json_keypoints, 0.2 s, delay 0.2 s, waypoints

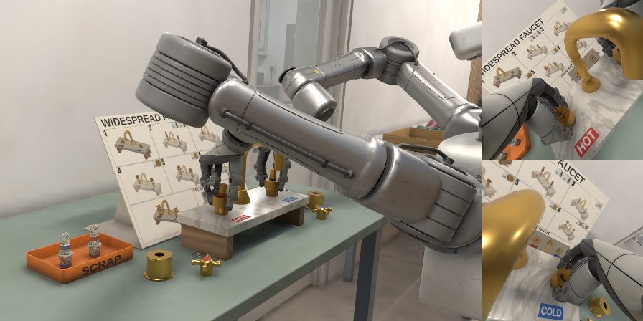R 558 -95 107, 0 -1 -100, 96 -26 0, 36, tips 14 23 134, 26 75 136, 6 77 134, -11 47 60. L 555 108 106, -1 -1 -100, -96 27 1, 37, tips 14 -24 134, 26 -78 135, 7 -77 136, -11 -47 60. Base. Camera -112 996 428, 56 -80 -21, -81 -58 5
{"right": {"points": [558.1, -94.4, 227.4, 530.7, -87.8, 107.4, 585.1, -102.7, 107.4], "thumb": [14.1, 23.4, 134.3], "index": [26.4, 75.4, 135.6], "middle": [6.4, 76.6, 134.4], "ring": [-10.8, 47.1, 60.1]}, "left": {"points": [556.4, 109.1, 225.8, 528.0, 115.8, 106.0, 582.6, 100.4, 105.6], "thumb": [14.3, -24.5, 134.0], "index": [26.3, -77.6, 135.5], "middle": [6.7, -77.3, 135.9], "ring": [-10.8, -46.6, 60.5]}, "base": [0.0, 0.0, 0.000]}

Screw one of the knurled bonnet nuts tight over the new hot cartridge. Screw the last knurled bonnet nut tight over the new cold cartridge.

{"right": {"points": [557.6, -96.5, 226.5, 537.0, -112.2, 106.7, 577.3, -82.8, 106.3], "thumb": [14.8, 27.7, 134.2], "index": [25.4, 72.1, 135.6], "middle": [6.5, 74.8, 135.3], "ring": [-10.8, 43.1, 71.1]}, "left": {"points": [556.3, 107.5, 226.3, 534.0, 91.6, 106.3, 578.2, 124.0, 106.3], "thumb": [15.0, -27.8, 133.9], "index": [25.8, -78.5, 135.2], "middle": [7.0, -79.1, 134.8], "ring": [-10.8, -43.6, 71.5]}, "base": [0.1, -0.1, -0.001]}
